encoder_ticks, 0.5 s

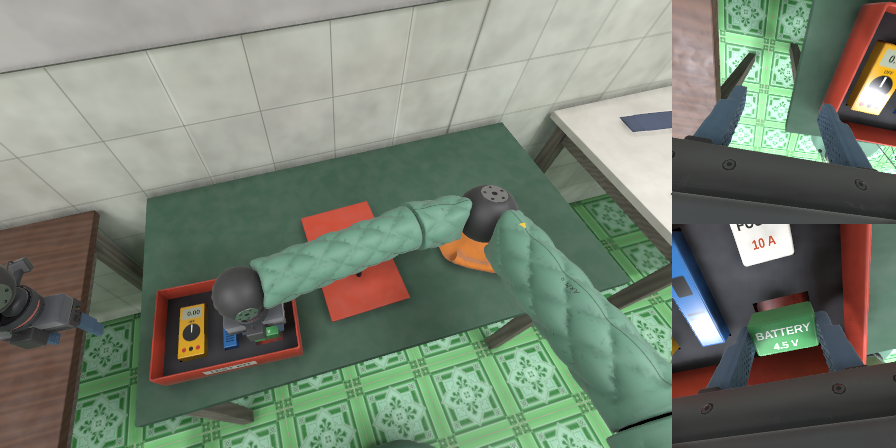R joints 80 4 -86 106 81 -96 104, 552 251 66, 0 0 -100, -5 -100 0, 57. L joints 101 86 -96 114 -87 95 -156, 604 584 170, 0 0 -100, -6 -100 0, 69. Torso joints 559. Base. Camera 305 137 801, 53 -12 -84, -26 -97 -3
2954,2098,1066,3251,2965,961,3228,57,3202,3029,956,3344,1056,3124,279,69,559,0,0,2048

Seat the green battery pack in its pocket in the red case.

2942,2098,1055,3248,2950,971,3225,47,3202,3029,956,3344,1056,3123,279,69,559,0,0,2048
